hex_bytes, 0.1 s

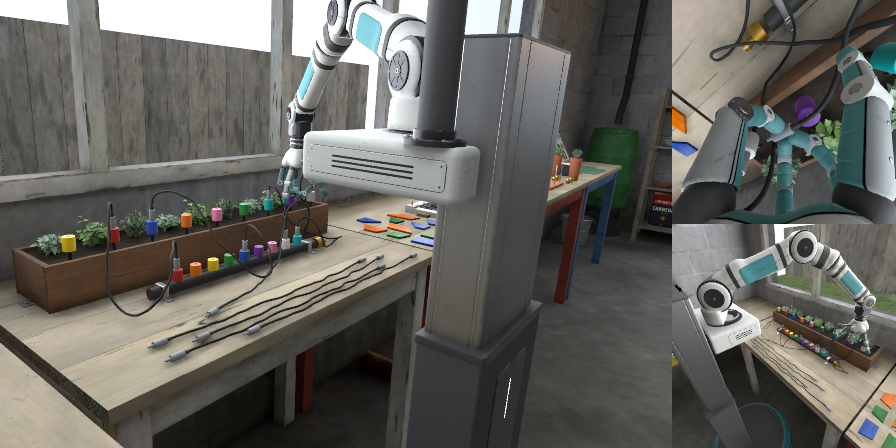R -103 317 1526, 0 100 0, -79 0 62, 9, tips 0 -13 132, 89 -29 145, 7 10 132, -7 11 132, -98 -32 141. Base. Camera 455, 1 25 97, 100 -5 0

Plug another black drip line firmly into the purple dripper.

80A7FB82B800800800FFF800800800800800800800800800800800800800800800800800800
